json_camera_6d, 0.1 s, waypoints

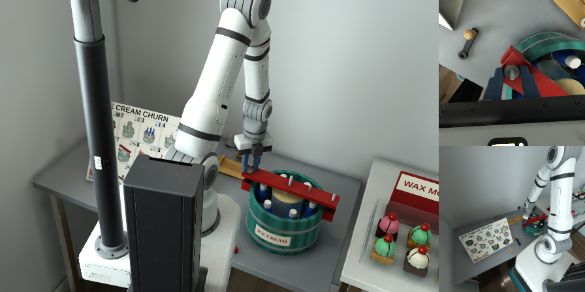R 98 68 1443, -6 80 59, 95 -13 27, 26. Base. Camera 1852, 6 -80 -59
{"arm": {"position": [0.098, 0.068, 1.443], "rotation": [-0.295, -0.583, 0.757, 0.954, -0.130, 0.271], "gripper": 0.026}, "base": [0.000, 0.000, 0.000]}

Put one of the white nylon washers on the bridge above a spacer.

{"arm": {"position": [0.099, 0.068, 1.444], "rotation": [-0.304, -0.582, 0.754, 0.951, -0.137, 0.277], "gripper": 0.036}, "base": [0.000, 0.000, 0.000]}
